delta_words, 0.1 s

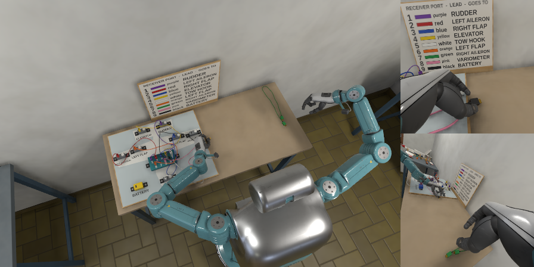R 526 1114 658, -28 95 -14, -85 -18 50, 15, tips 15 26 124, 15 68 126, 7 44 74. L 12 1331 594, 41 74 54, 55 27 -79, 15, tips 15 -26 124, 15 -68 125, 6 -44 74. Base. Camera 1356, -2 90 43, 100 2 0

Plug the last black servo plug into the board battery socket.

R right 0 open 1t500499501i500500500m500500500 L right 4 down 10 away 2 tipaway 0 close 1t500500500i500500500m500500500
